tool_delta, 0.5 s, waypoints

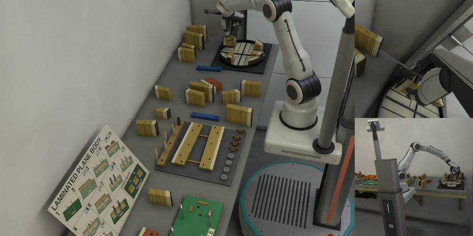R 188 1197 1971, 0 100 -1, 35 0 94, 21, tips 21 44 176, 34 86 178, 9 87 178, -15 61 79, -31 60 73. Base. Camera 2164, -6 68 73, 100 9 0

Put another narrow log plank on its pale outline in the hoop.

R506506534499500500485t501513497i499495499m499494498r500501500l501500500 B500500500
